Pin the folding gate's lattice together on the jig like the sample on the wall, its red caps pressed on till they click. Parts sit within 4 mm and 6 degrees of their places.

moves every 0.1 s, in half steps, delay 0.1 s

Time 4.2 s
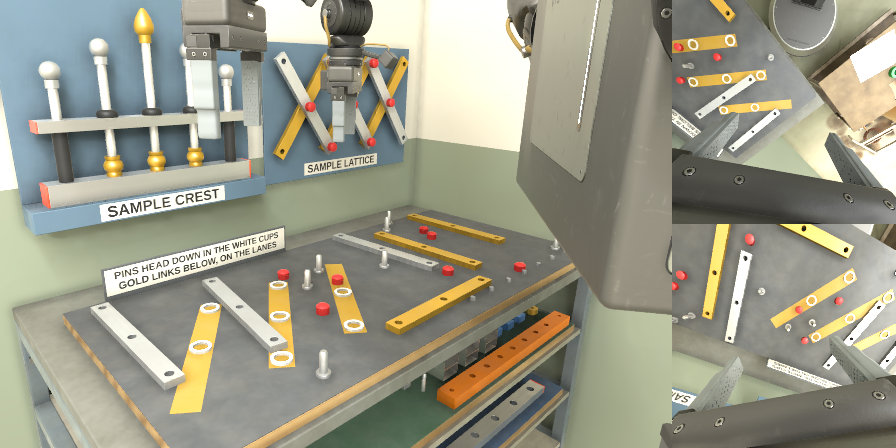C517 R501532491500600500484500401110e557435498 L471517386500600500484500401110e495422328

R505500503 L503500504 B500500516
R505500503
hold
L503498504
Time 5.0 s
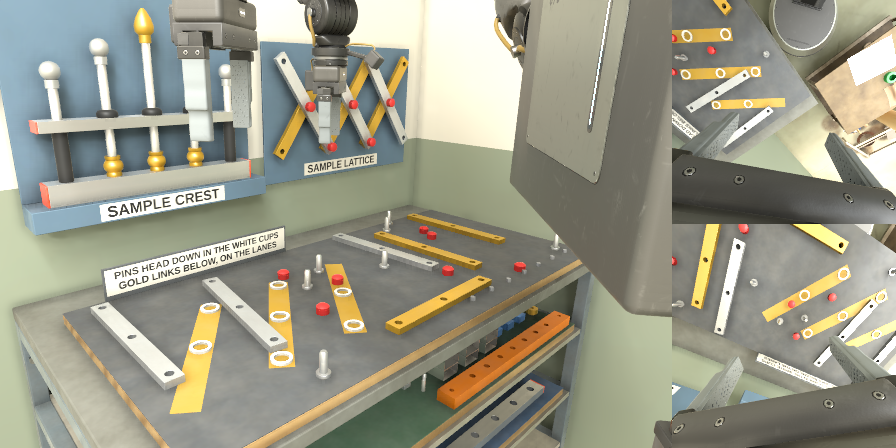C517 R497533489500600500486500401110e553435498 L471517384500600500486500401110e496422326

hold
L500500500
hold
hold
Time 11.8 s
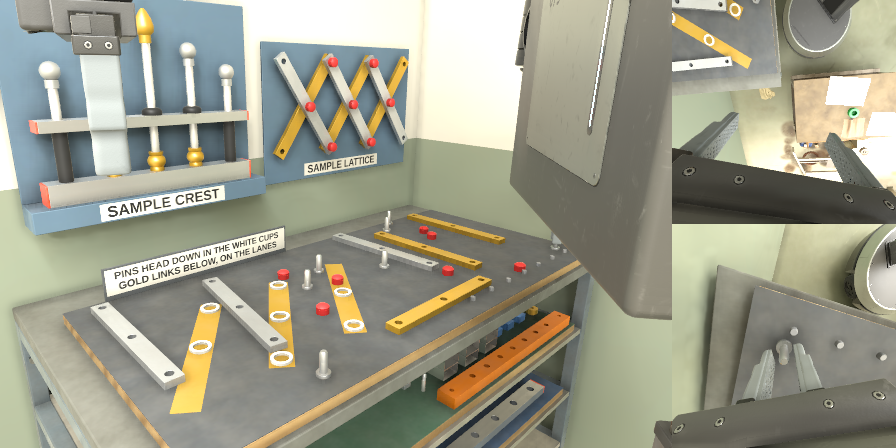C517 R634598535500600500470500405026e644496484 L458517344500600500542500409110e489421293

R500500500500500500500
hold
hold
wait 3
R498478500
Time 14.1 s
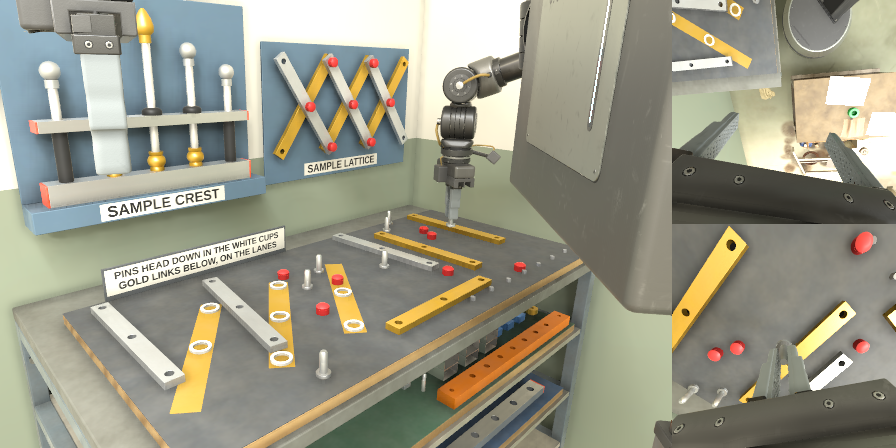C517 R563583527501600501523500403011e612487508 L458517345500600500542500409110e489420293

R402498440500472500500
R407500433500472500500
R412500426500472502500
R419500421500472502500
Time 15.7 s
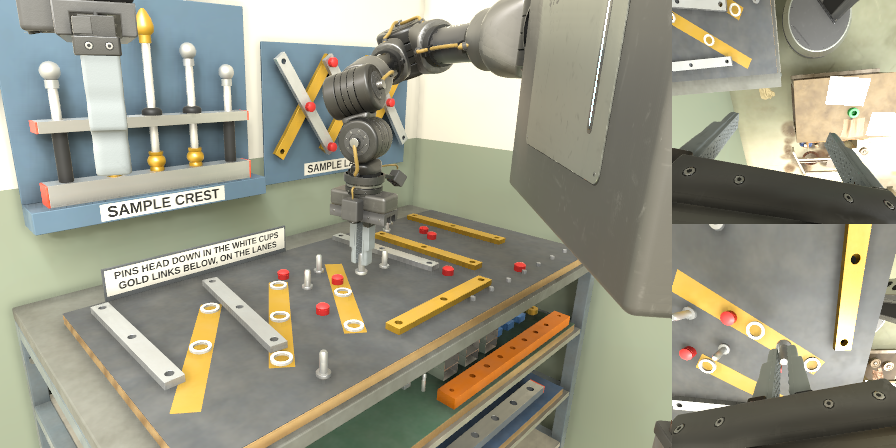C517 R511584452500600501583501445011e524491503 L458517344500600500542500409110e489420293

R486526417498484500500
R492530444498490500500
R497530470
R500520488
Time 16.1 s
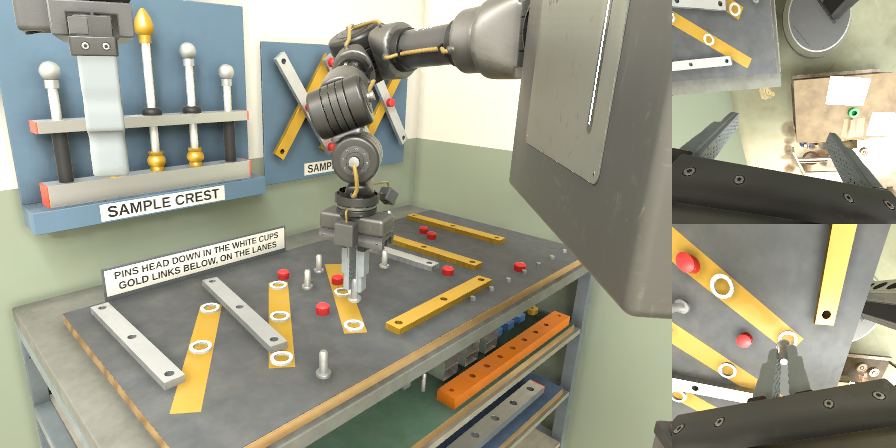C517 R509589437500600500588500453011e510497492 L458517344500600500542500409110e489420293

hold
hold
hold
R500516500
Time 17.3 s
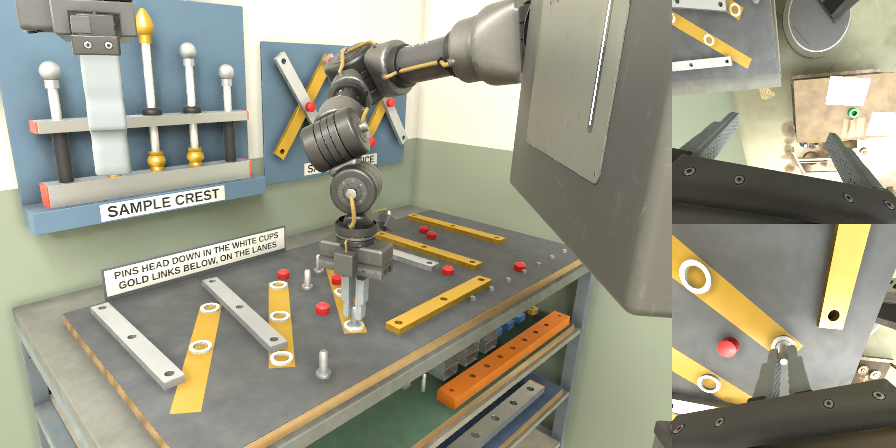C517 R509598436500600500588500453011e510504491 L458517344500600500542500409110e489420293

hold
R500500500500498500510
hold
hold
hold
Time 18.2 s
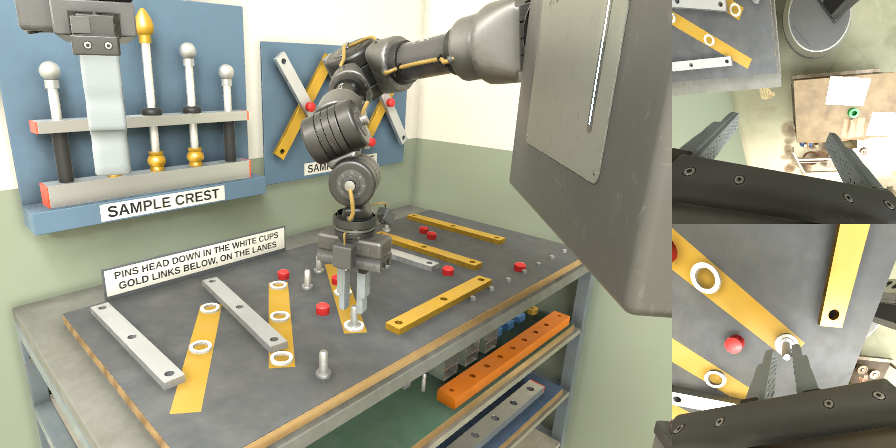C517 R507593438500600500588500453021e512500494 L458517344500600500542500409110e489420293

R463460569500508500505
R454476583500512500500
R449490592500512500500
R449496592500512500500
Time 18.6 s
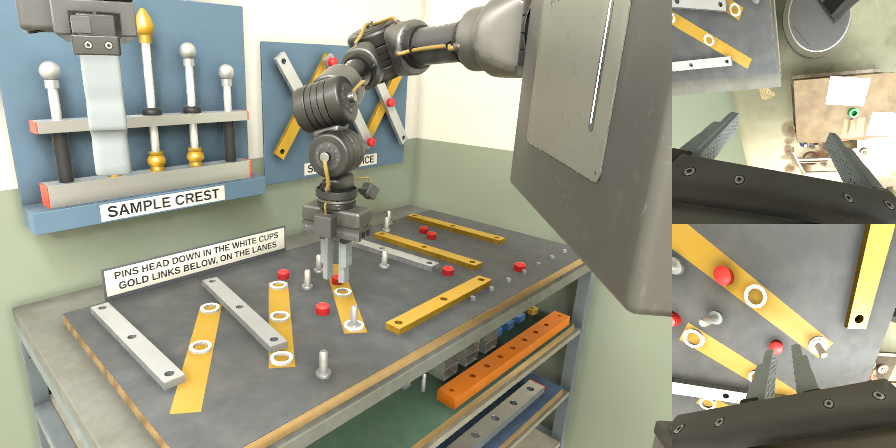C517 R498588454500600500585500447021e523492503 L458517344500600500542500409110e489420293

R450500588500512502500
R455502579502510502500
R464504563502508500500
R475506545500506500500
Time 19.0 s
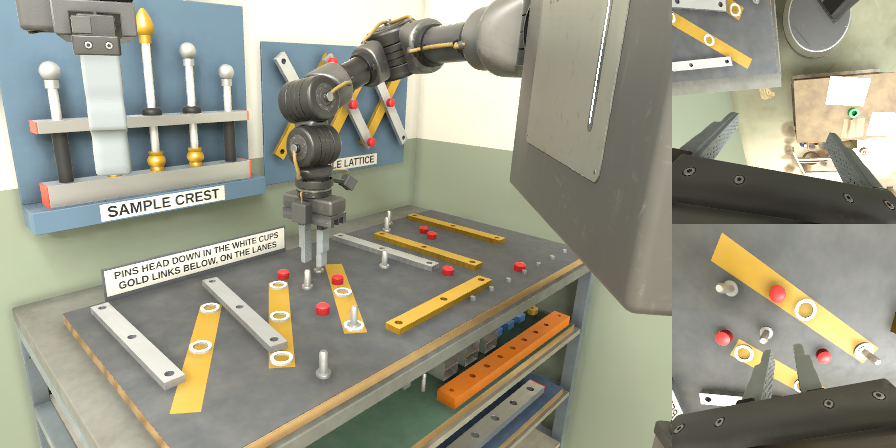C517 R489588471500600500581500441026e529491506 L458517344500600500542500409110e489420293

R485508529
hold
hold
hold
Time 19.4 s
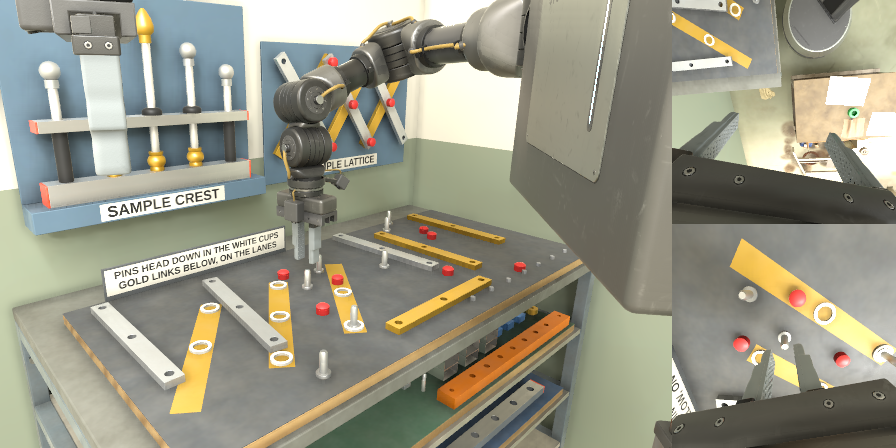C517 R487589474500600500580500440026e530492506 L458517345500600500542500409110e489420293

hold
hold
R500526500500502500500
R500550500
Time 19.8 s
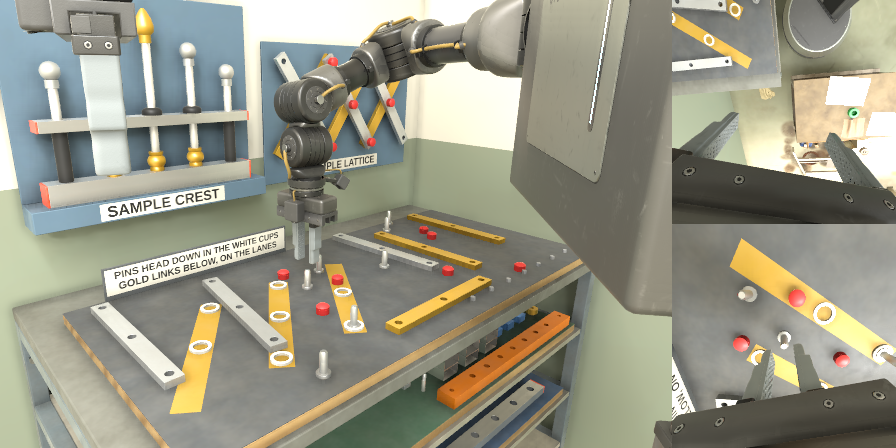C517 R487590474500600500579500439026e530493506 L458517344500600500542500409110e489420293

R502552500e484522491
R500534500
R500516500
hold
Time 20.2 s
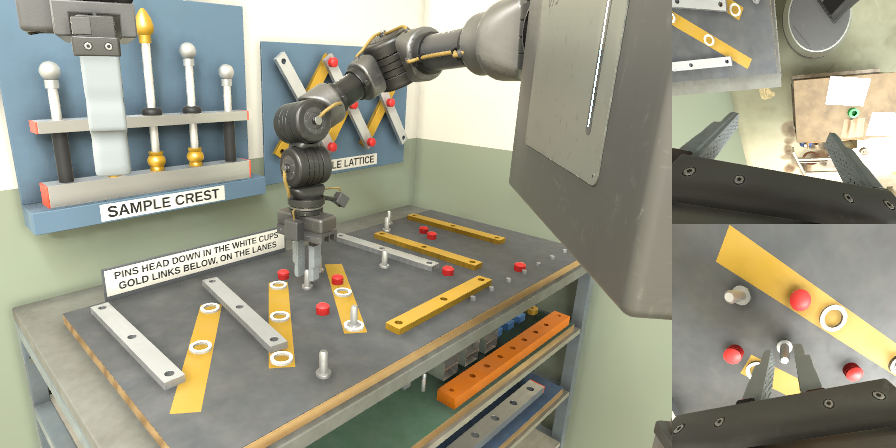C517 R487599474500600500579500439026e528496505 L458517344500600500542500409110e489421293

hold
R500500500500500500474
R500500500
hold
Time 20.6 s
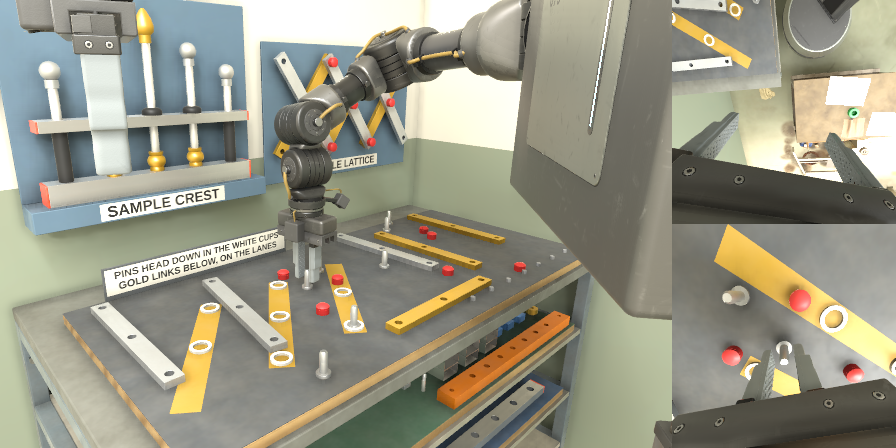C517 R487599474500600500579500439014e528496505 L458517344500600500542500409110e489421293

hold
hold
hold
R500478500
R499458496
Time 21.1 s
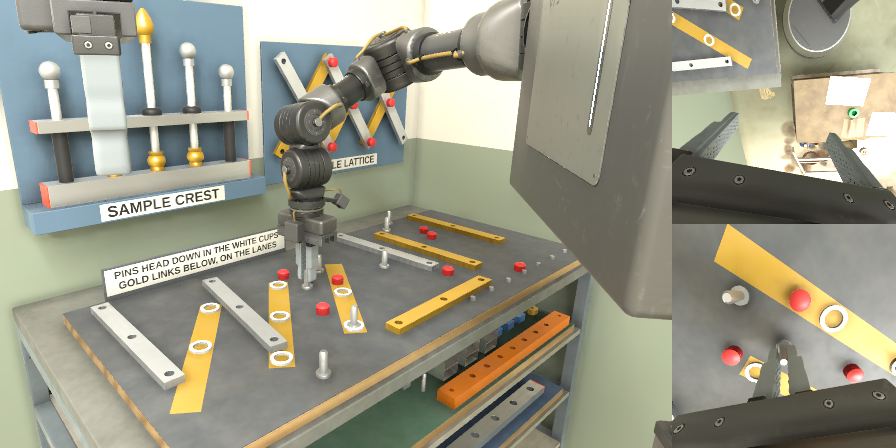C517 R487597474500600500579500439011e528496505 L458517344500600500542500409110e489421293

R495438483
R490432465
R479444439
R471466418
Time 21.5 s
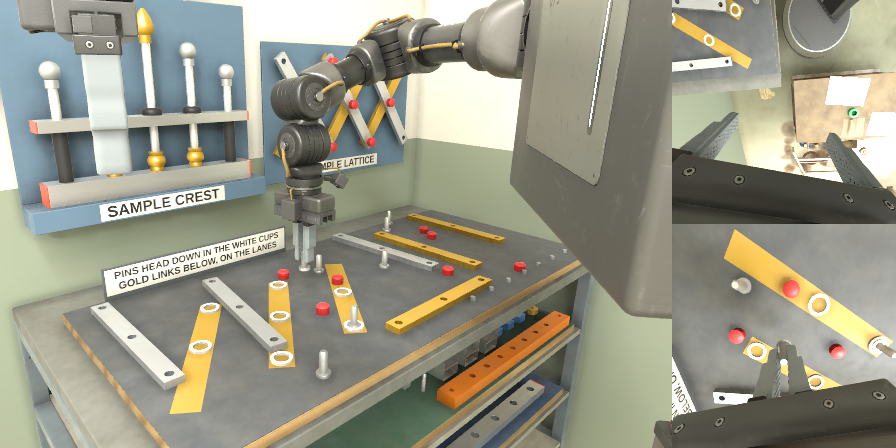C517 R485585468500600500579500439011e526490504 L458517345500600500542500409110e489421293

R465488407e421492453
R467504406
R472518420
R479530435
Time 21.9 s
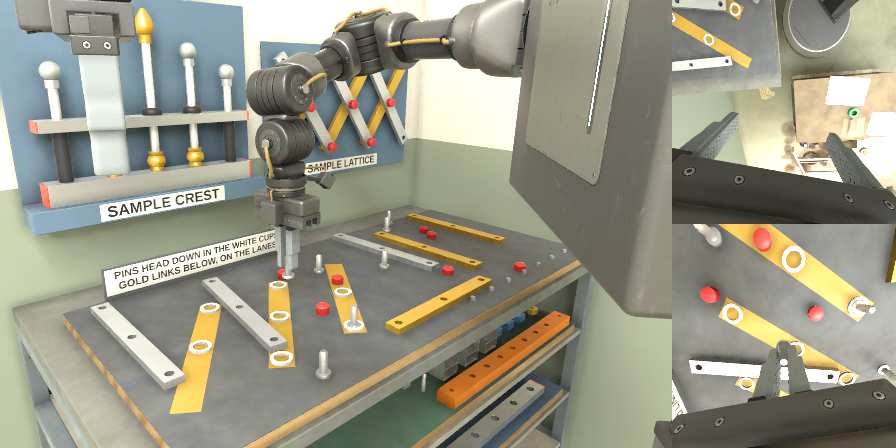C517 R479585449501600500579500439011e511490493 L458517344500600500542500409110e489421293

R487534460
R495532481
R499518494
hold
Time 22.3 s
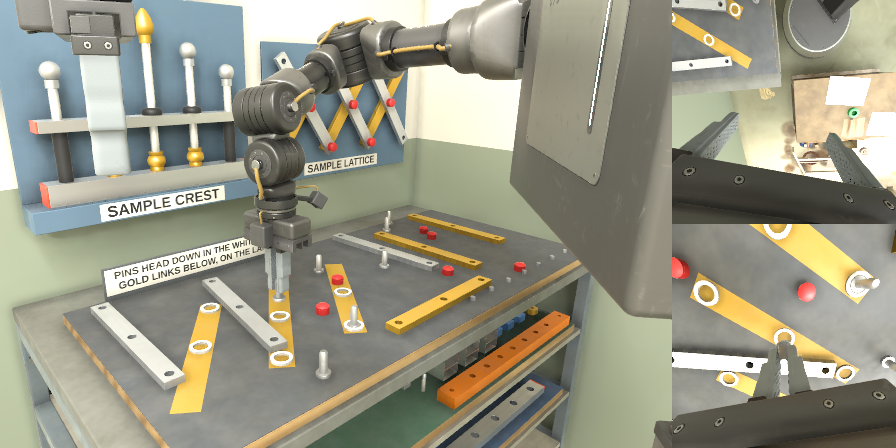C517 R477591443500600500579500439011e506495489 L458517344500600500542500409110e489421293

R500500500
hold
hold
R500516500
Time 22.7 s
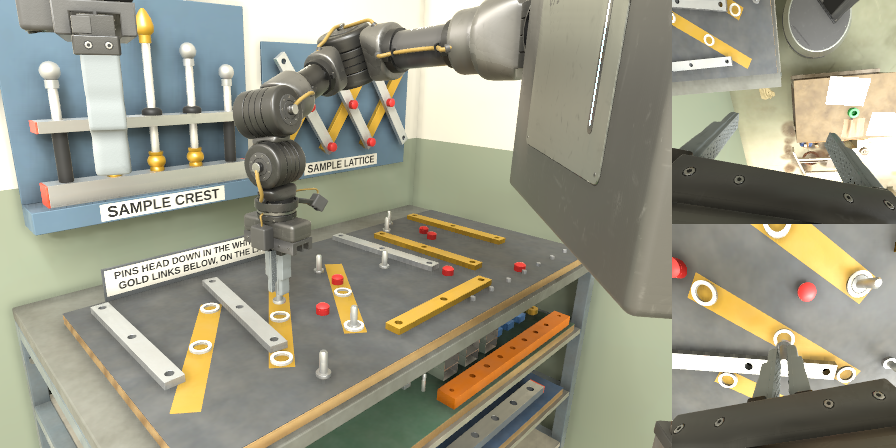C517 R477591443500600500579500439011e506495489 L458517344500600500542500409110e489421293

R500532500
R502534500
R500522500
R500516500
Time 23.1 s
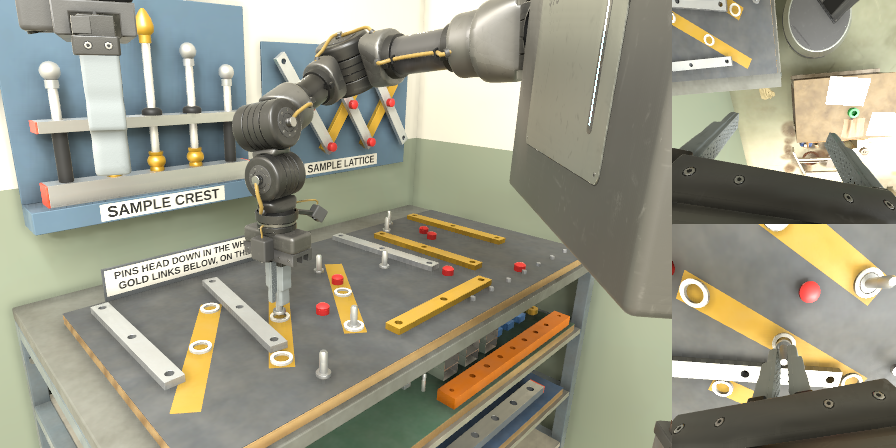C517 R477597443500600500579500439011e506499488 L458517344500600500542500409110e489421293

R502512498
R502508498
R500502500
hold
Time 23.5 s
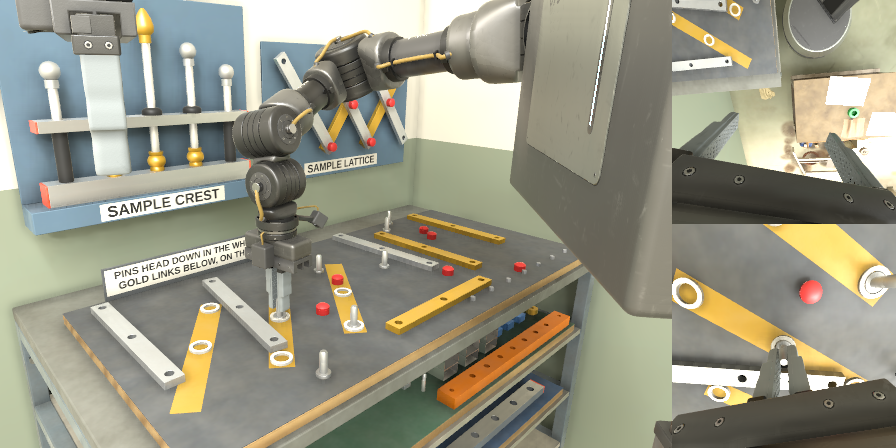C517 R477599443500600500579500439011e506500488 L458517344500600500542500409110e489421293

hold
R500500500500500500510
hold
hold
hold
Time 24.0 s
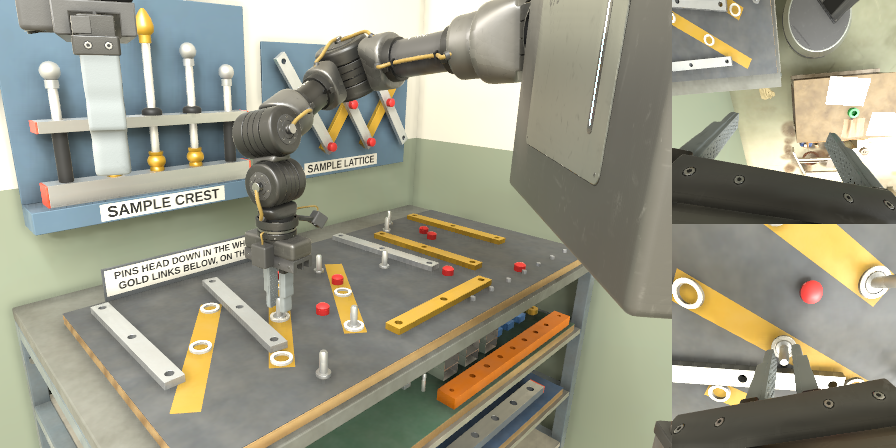C517 R477599443500600500579500439021e506500488 L458517344500600500542500409110e489421293

R502490502
R505470505e503476506
R518454519e518462521
R535448541
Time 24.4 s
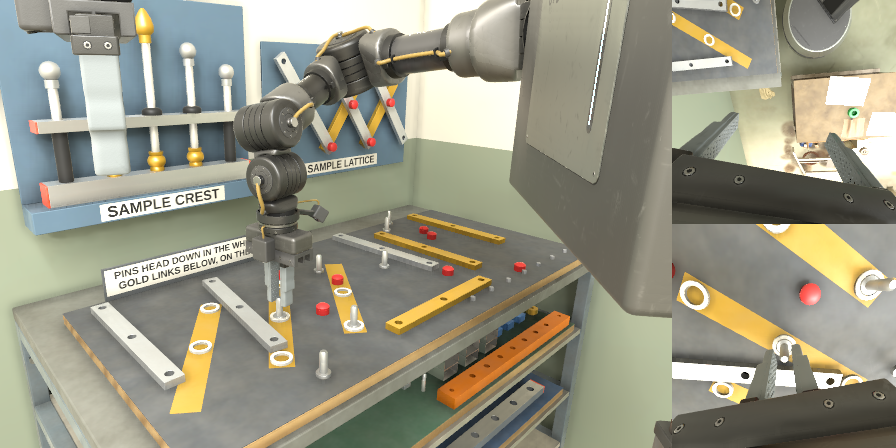C517 R478593445500600500579500439021e507496490 L458517344500600500542500409110e489420293

R555458561500500500506
R566474574
R571490581
R571496583
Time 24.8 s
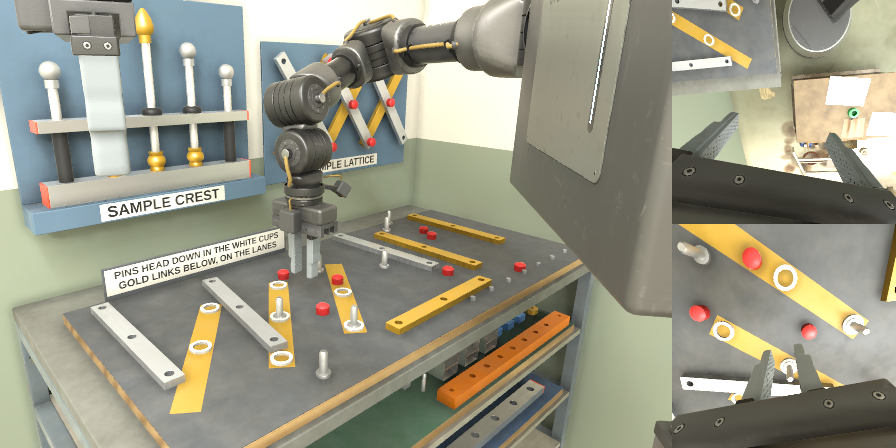C517 R491587459500600500579500439027e523492503 L458517344500600500542500409110e489420293

R571500581
R571500579
R571500579
R573500581
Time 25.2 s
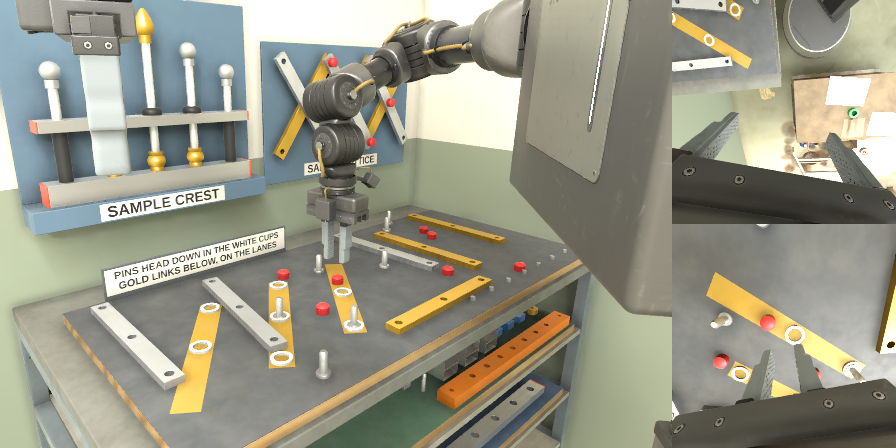C517 R505587476500600500579500439027e546492513 L458517344500600500542500409110e489420293

R571500581
R571500583
R566500576
R560502567
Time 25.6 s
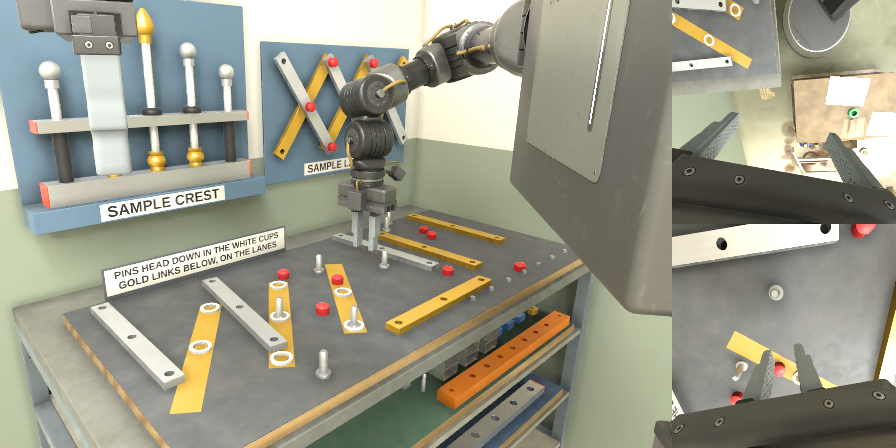C517 R519587493500600500579500439027e568492516 L458517345500600500542500409110e489420293

R548504555502500500500
R535508541
R521508525
hold
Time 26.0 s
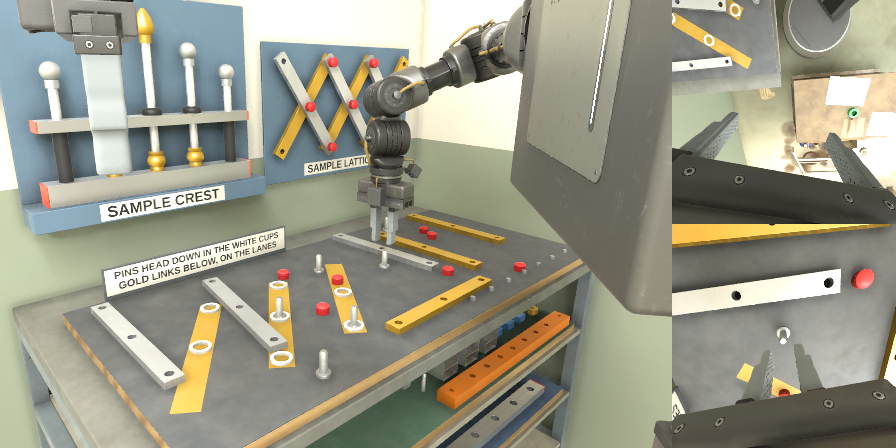C517 R527589502500600500579500439027e579492516 L458517344500600500542500409110e489420293

hold
hold
hold
R500526498
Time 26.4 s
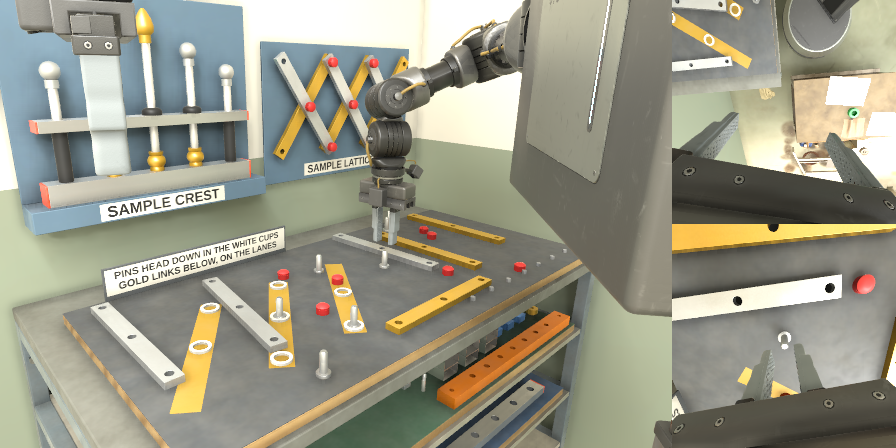C517 R527589502500600500579500439027e579492516 L458517344500600500542500409110e489420293

R502550498
R502552500
R500534502
R498516500
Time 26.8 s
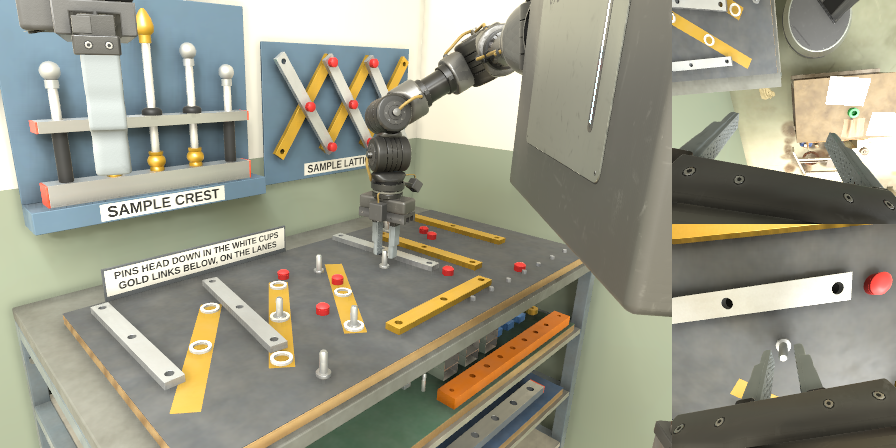C517 R527598502500600500579500439027e575493516 L458517345500600500542500409110e489420293

hold
hold
R502498500500500500474
hold
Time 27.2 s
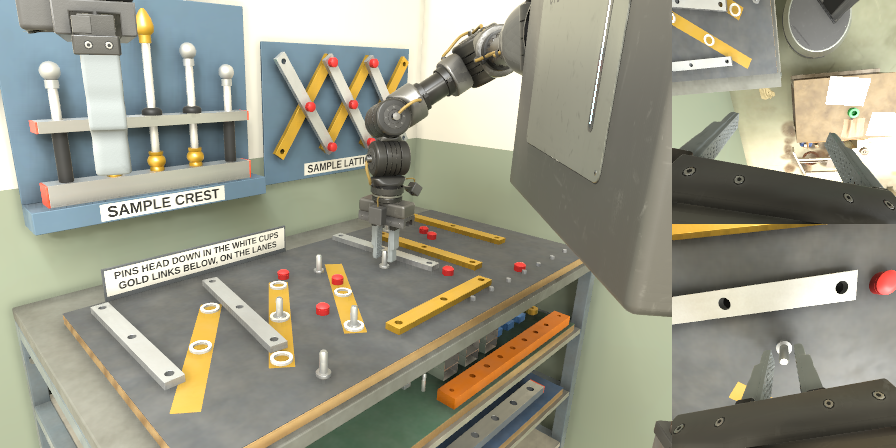C517 R527598502500600501579500439026e575493516 L458517344500600500542500409110e489420293

hold
hold
hold
R500500498
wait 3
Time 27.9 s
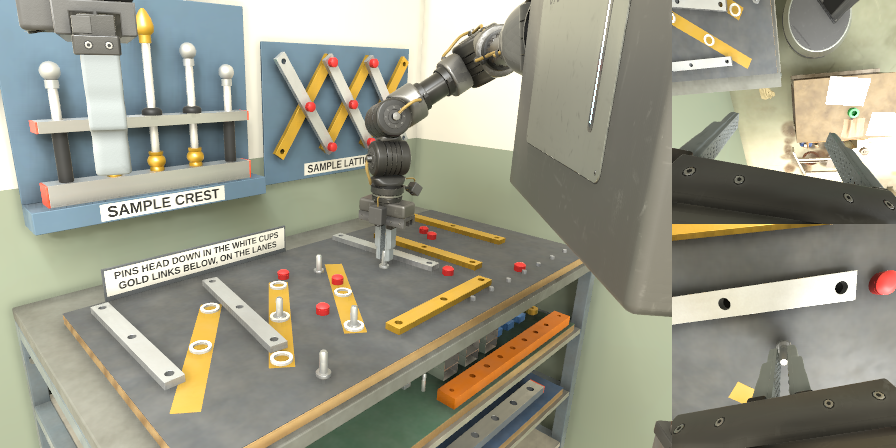C517 R527598502500600501579500439011e575493516 L458517344500600500542500409110e489420293

R500476500
R497452494
R484434476
R468432455
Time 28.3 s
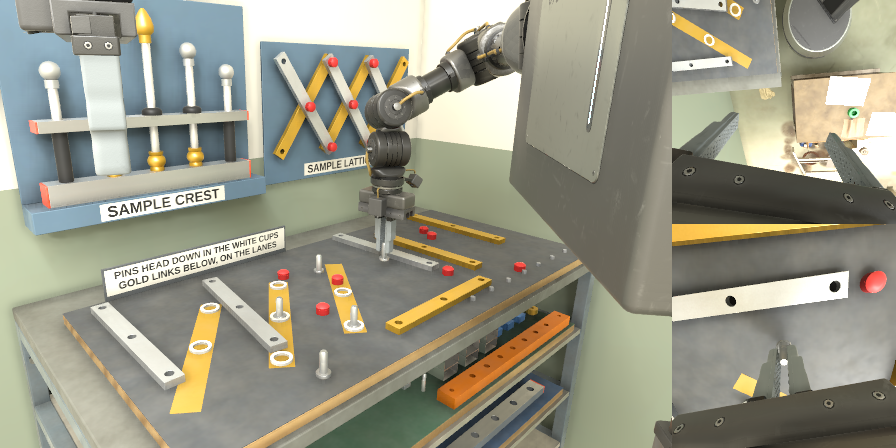C517 R526590500500600500579500439011e577492516 L458517345500600500542500409110e489420293

R452448431
R438472413e406488498 Le500500502
R433492404e383488492
R433502406e378490485
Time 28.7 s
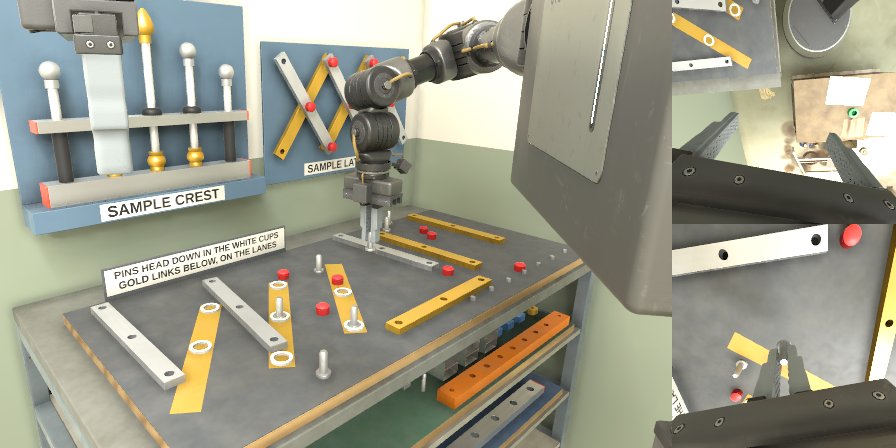C517 R515583484500600501579501439011e560490516 L458517344500600500542500409110e489420293

R445518416
R453526431
R470532455
R484532476
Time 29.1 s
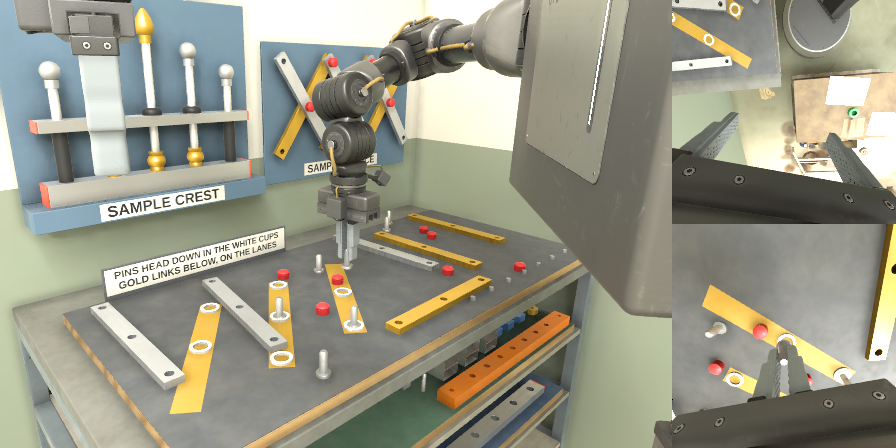C517 R505588469501600501579500439011e540492511 L458517344500600500542500409110e489420293

R494522491
R500508498
hold
hold
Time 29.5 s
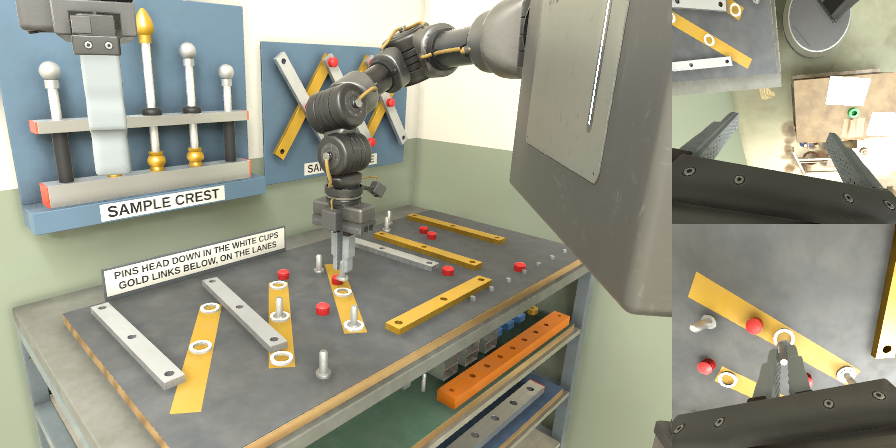C517 R504591468500600500579500439011e538494510 L458517345500600500541500409110e489420293

hold
R500516500
R502532502
R502534502
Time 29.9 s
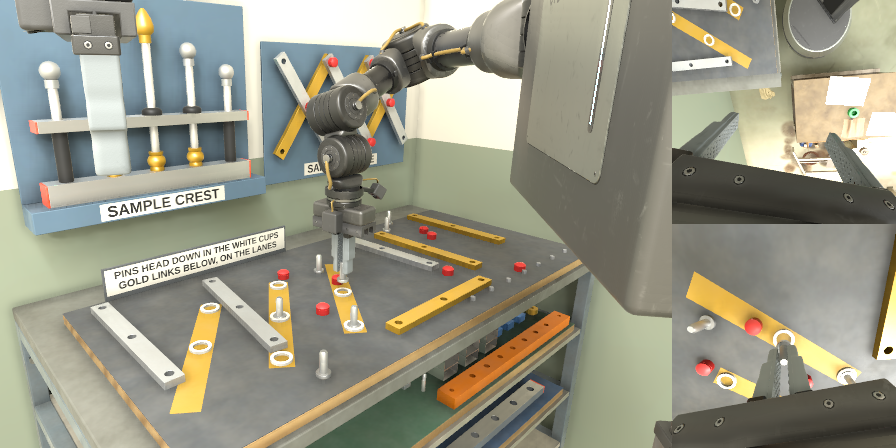C517 R505594468500600500579500439011e537495510 L458517344500600500542500409110e489420293

R500524500
R500516498
R500512500
R500506500
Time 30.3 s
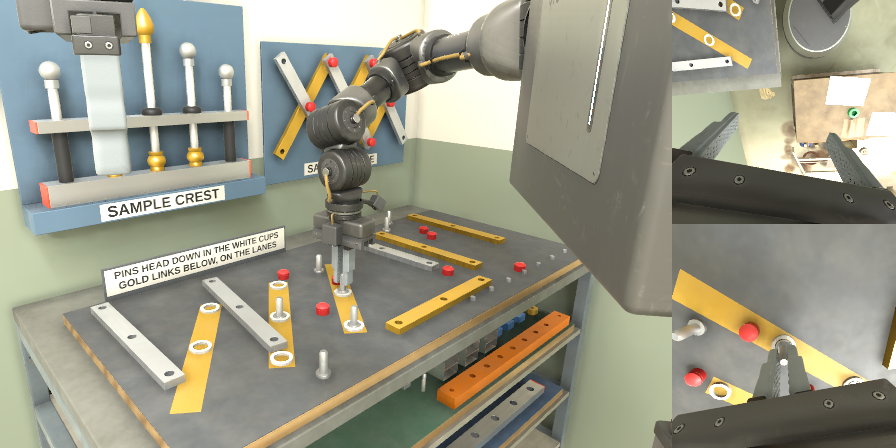C517 R505598469500600500579500439011e537498509 L458517344500600500542500409110e489420293

hold
hold
R502500500500500500510
hold
hold
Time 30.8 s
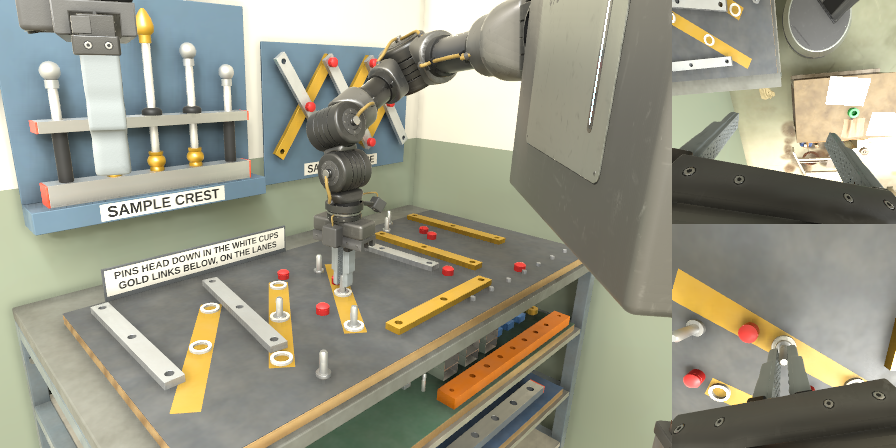C517 R505598468500600500579500439013e537498509 L458517344500600500542500409110e489420293

hold
R500500500
hold
R500488502
R503468508
R509454527
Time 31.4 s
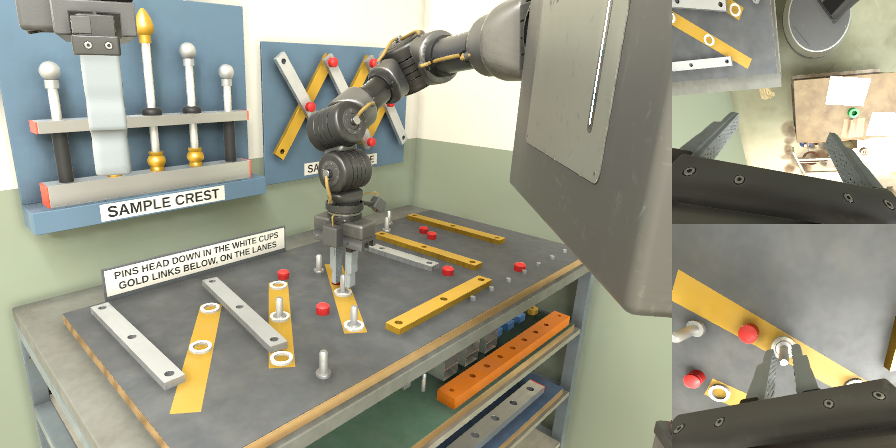C517 R505597469500600500579500439021e538496510 L458517344500600500542500409110e489420293

R517450554
R526460579500500500505
R531476596
R534490602
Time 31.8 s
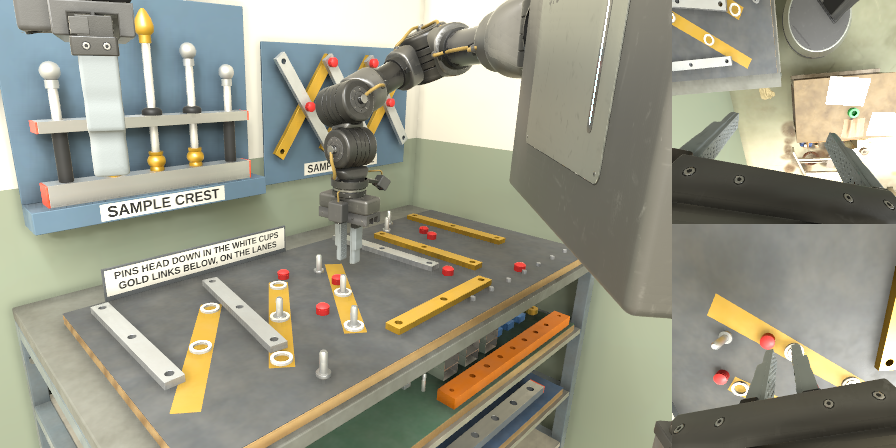C517 R509588481500600500579500439021e554492515 L458517344500600500542500409110e489420293

R532496604
R532498604
R534500602
R534500604
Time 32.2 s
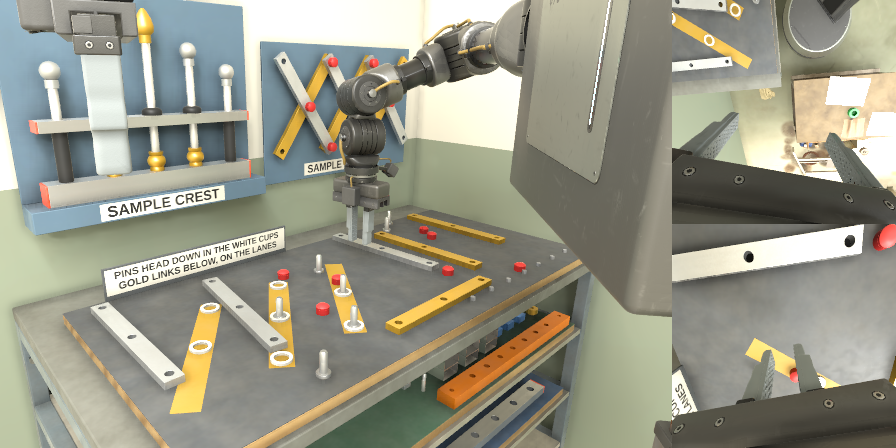C517 R515587503500600500579500439026e569492516 L458517344500600500542500409110e489420293

R534500604
R534500604
R534500604
R532500604
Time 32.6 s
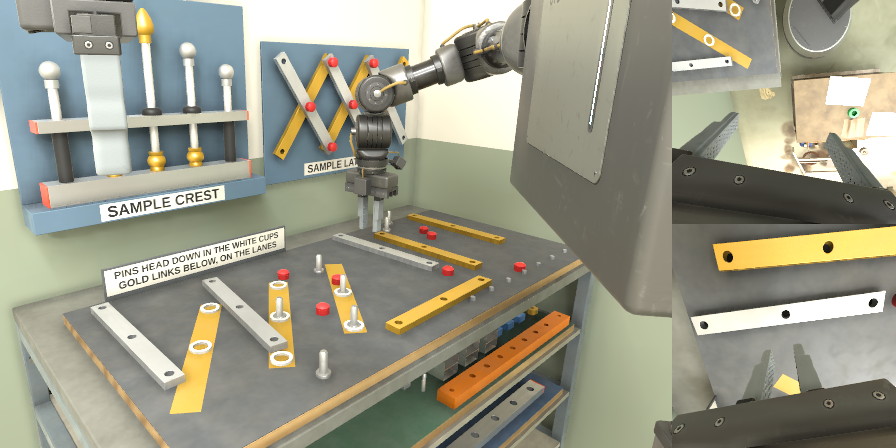C517 R522587524500600500579500439026e576492516 L458517344500600500542500409110e489420293

R532500604
R532500604
R532500604
R531500598
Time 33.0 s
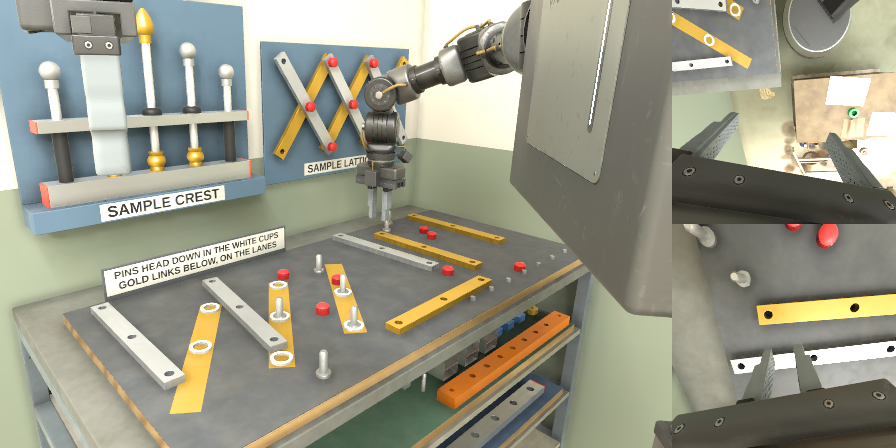C517 R529587546500600500579500439026e574492516 L458517344500600500542500409110e489420293

R528502589e456502502
R523506571
R514504554
R509506529
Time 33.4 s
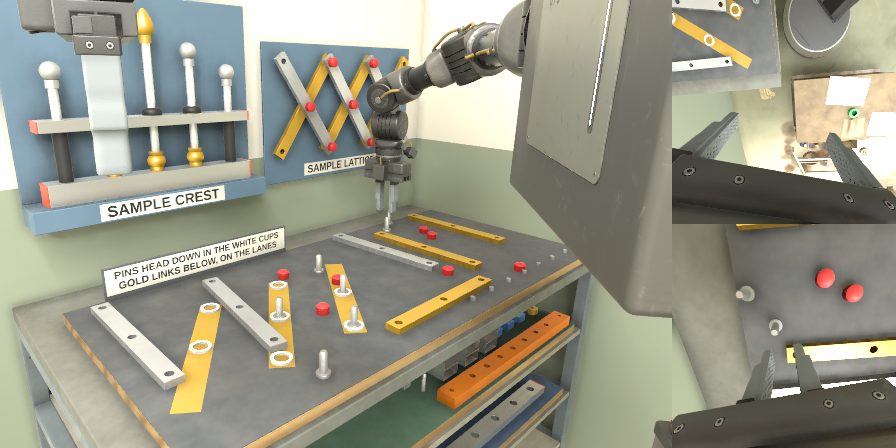C517 R534588563500600500579500439026e565493516 L458517345500600500542500409110e489420293

R504504511
hold
R500500500
hold
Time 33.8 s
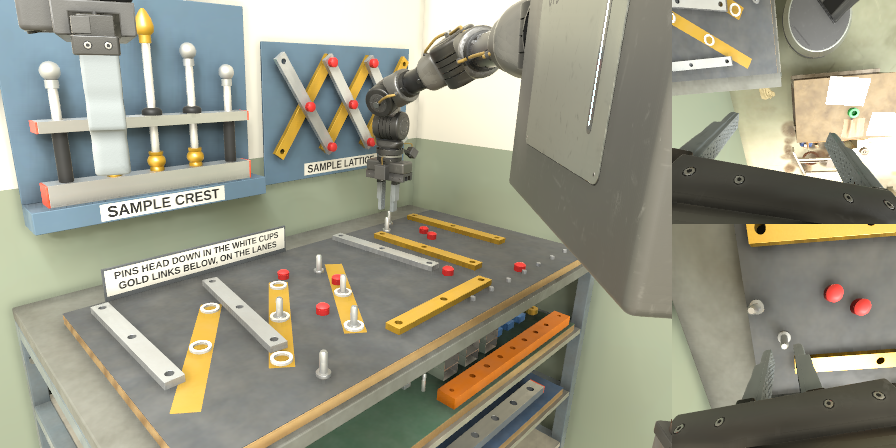C517 R535589566500600500579500439026e563494516 L458517344500600500542500409110e489420293

R500504500
R500526498
R500548498
R500550500
